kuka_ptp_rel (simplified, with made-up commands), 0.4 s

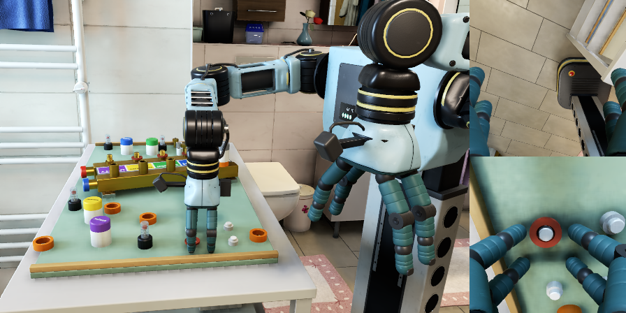R joints 83 20 -92 84 -96 85 3, 496 -45 28, 0 0 -100, -49 -87 0, 37, tips 19 -27 131, 19 26 131, -19 26 131, -19 -26 131. L joints 122 61 -110 98 -74 96 -54, 472 311 207, 0 0 -100, 0 -100 0, 112, tips 19 66 131, 19 -66 131, -19 -66 131, -19 66 131. Torso joints 664. Base. Camera 839 589 432, -52 -80 -31, -84 53 4

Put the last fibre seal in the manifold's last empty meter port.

R: PTP_REL {A1 0.03, A2 -0.18, A3 0.03, A4 -0.11, A5 0.03, A6 0.05, A7 0.06}
R: GRIP(25.5)
R: SET_thumb({thumb_x 0.0, thumb_y 7.1, thumb_z 0.0})
R: SET_index({index_x 0.0, index_y -5.3, index_z 0.1})
R: SET_middle({middle_x 0.0, middle_y -5.2, middle_z 0.0})
R: SET_ring({ring_x 0.0, ring_y 4.8, ring_z 0.0})
